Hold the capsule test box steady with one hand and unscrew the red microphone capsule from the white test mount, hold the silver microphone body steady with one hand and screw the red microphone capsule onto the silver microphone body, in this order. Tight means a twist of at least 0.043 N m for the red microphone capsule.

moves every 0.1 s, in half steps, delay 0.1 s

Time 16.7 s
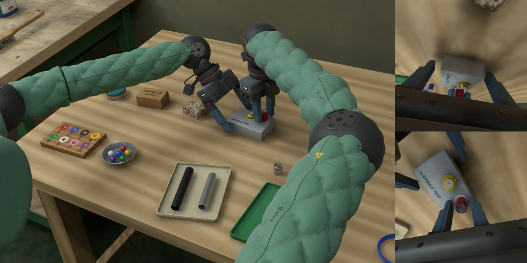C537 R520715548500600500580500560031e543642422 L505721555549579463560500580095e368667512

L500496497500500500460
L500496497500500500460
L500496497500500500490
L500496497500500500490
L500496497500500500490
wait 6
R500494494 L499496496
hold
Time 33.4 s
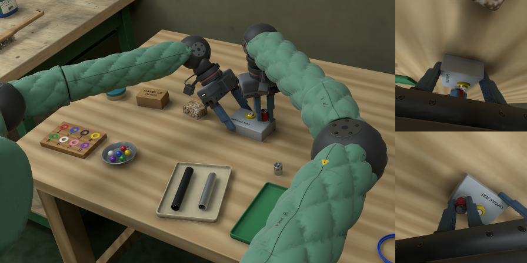C537 R520714547500600500404500471019e544646422 L505721555549579464560500580070e368666512

R499494498500392500500
R497494497500392500500e473518517
R499496496501388502500
R499494496501390502500e478518514
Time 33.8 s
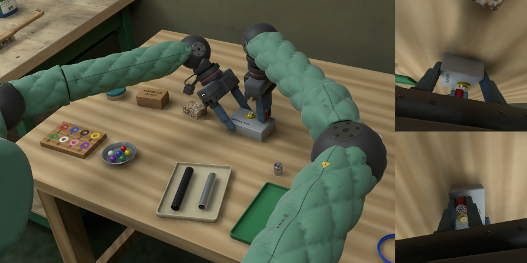C537 R520714547500600500457500410019e544647422 L505721555549579463560500580070e368666512

R499494496500392500500
R497492497500388500500e473520517
R497494497501388502500e476518518
R499494496501388502500
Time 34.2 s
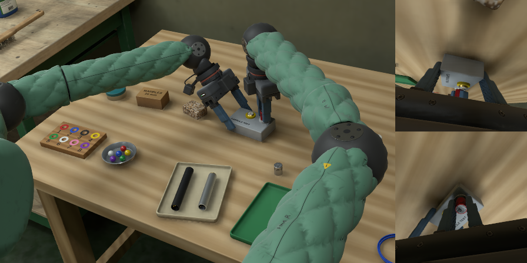C537 R520714547500600500538500407019e544648422 L505721555549579463560500580070e368666512

R499492496500392500500e476518515
R499492496500392500510e474514519
R497492497500424500509e474514516
R499494496501468502500e477516516
